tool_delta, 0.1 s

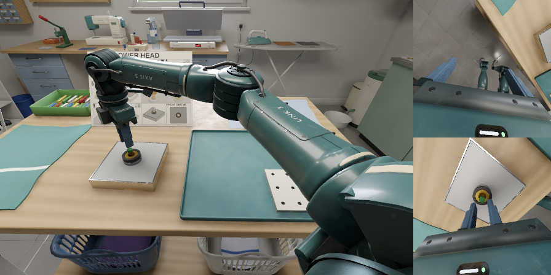R -230 330 444, -1 100 1, 67 1 -74, 25. L -457 187 146, 0 100 0, 82 0 57, 110. Base. Head -35 36. Camera 440, 0 59 81, 100 0 0

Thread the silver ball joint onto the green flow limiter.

R500500500 L500500500 B500502498
